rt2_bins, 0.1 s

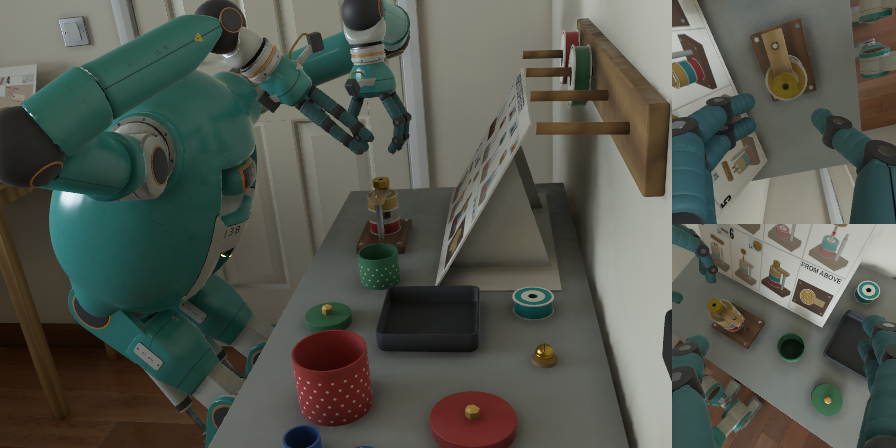R 432 -196 1032, 51 43 -74, 61 -79 -4, 126, tips 0 -75 146, 12 74 147, -12 74 147. L 437 11 946, 3 -5 -100, -96 27 -5, 48, tips 0 32 146, 12 -33 147, -12 -33 147. Base. Camera 735 -1157 1287, -30 88 -38, 95 27 -12

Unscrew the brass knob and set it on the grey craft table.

0 128 128 128 128 128 128 0 128 128 128 128 128 128 128 128 128 127 127 127 130 129 127 172 128 134 130 128 127 129 128 127 129 128 128 128
